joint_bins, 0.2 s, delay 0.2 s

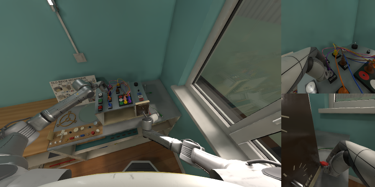R joints 19 9 -62 60 -29 -70 159, 591 -102 776, 52 20 -83, 35 -94 0, 7, tips 16 35 134, 17 68 135, 7 47 80, -11 43 71. L joints 27 52 -37 99 49 -43 49, 684 283 1038, 4 -45 -89, -100 0 -5, 0, tips 17 -41 134, 18 -62 135, 7 -49 67, -11 -47 60. Torso joints 940. Base. Head 0 49. Camera 131 2 1636, 66 0 -75, 0 -100 0

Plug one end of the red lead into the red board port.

128 128 128 128 128 128 128 0 128 129 128 129 126 129 128 128 128 128 128 128 129 128 128 128 128 127 128 1 128 128 128 128 128 128 128 128 128 128 128 128 128 128 128 128 128 128
